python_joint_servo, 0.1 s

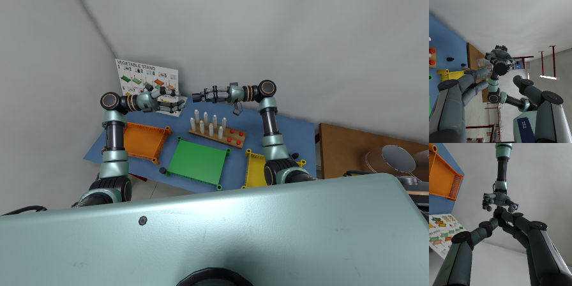R joints 21 2 88 92 -90 -95, 523 -14 416, 0 100 0, -40 0 92, 4, tips 0 -11 145, 12 10 146, -12 10 146. L joints 21 13 86 103 -91 100, 522 85 416, 0 -100 0, -12 0 99, 43, tips 0 31 145, 12 -30 146, -12 -29 146. Torso joints 826. Base. Camera 117 -7 827, 45 -5 -89, -11 -99 0
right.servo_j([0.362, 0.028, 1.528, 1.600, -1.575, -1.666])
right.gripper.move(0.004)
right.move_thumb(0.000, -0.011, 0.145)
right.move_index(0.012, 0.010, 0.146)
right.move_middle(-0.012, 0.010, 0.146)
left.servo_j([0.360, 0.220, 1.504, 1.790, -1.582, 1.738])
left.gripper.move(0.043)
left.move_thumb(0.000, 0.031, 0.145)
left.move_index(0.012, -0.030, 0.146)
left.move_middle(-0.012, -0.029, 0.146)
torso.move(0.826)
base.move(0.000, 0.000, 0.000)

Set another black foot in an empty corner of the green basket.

right.servo_j([0.362, 0.030, 1.528, 1.602, -1.574, -1.666])
right.gripper.move(0.000)
right.move_thumb(0.000, -0.005, 0.142)
right.move_index(0.012, 0.003, 0.144)
right.move_middle(-0.012, 0.006, 0.145)
left.servo_j([0.357, 0.189, 1.503, 1.776, -1.575, 1.728])
